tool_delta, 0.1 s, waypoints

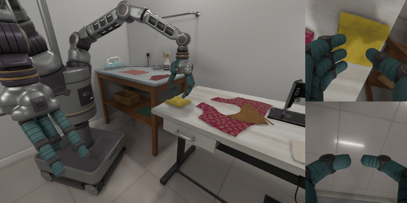R -377 333 382, 0 100 -1, 85 0 -52, 20, tips 0 -26 208, 37 164 206, 0 23 211, -37 164 206. L 191 331 930, 0 100 0, -90 0 44, 44, tips 0 38 232, 37 -35 234, 0 -35 234, -37 -35 235. Camera 514, -1 39 92, 100 2 0

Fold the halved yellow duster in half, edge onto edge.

R499500500500501502499t500500500i500501500m500500500r500500500 L504499510501500525499t500499500i500500500m500500500r500500500
